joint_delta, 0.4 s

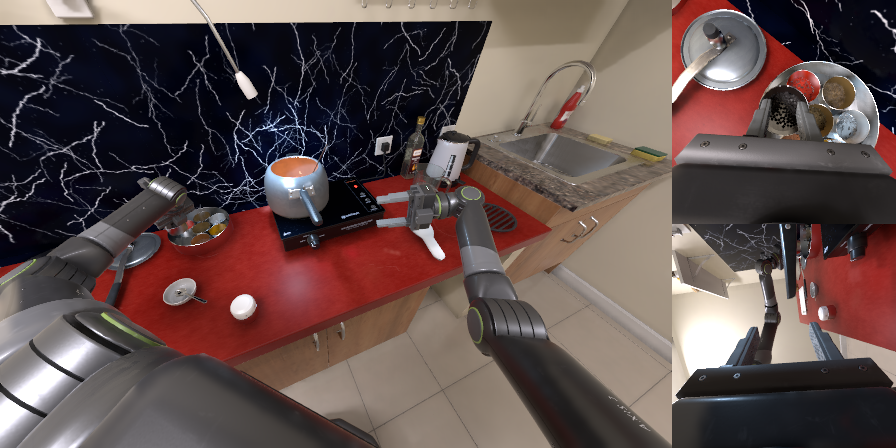R joints 58 -3 49 90 -100 15, 580 99 1050, -42 90 -12, 2 -12 -99, 65. L joints 6 69 78 36 -80 -108, 430 749 904, 10 56 -82, 98 -18 0, 33. Torso joints 700. Camera 133 36 1417, 67 28 -68, 39 -92 0

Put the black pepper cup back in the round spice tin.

R500500501500500500500 L493497502496510506512
